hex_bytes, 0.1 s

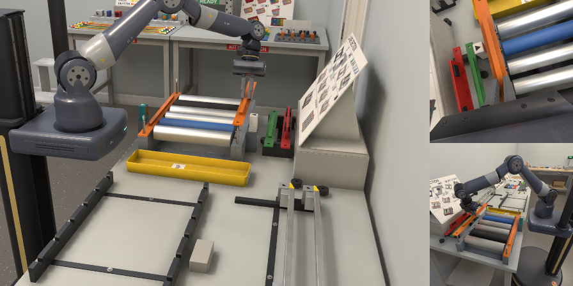R 124 507 1514, -7 91 -42, -98 0 17, 11. Base. Camera 666, 1 42 91, 100 -3 0

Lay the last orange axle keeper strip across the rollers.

7E3801831800800800FFF800800800
